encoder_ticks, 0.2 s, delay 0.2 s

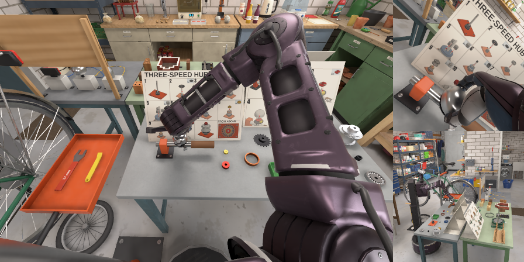R joints 117 31 -140 118 58 -65 125, 496 -157 100, -1 0 -100, 88 -48 -1, 51, tips 13 8 105, 20 72 105, 5 71 105, -8 34 52, -17 33 47. Torso joints 681. Base. Head -27 47. Camera 123 -39 552, 61 -31 -73, -45 -89 0
3381,2397,453,3392,2703,1310,3474,51,13,8,105,20,72,105,5,71,105,-8,34,52,-17,33,47,681,0,0,2048,1742,2584

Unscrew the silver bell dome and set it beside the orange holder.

3313,2633,552,3382,2659,1615,2766,36,14,26,103,20,63,105,5,60,103,-8,34,49,-18,33,44,682,0,0,2048,1742,2583
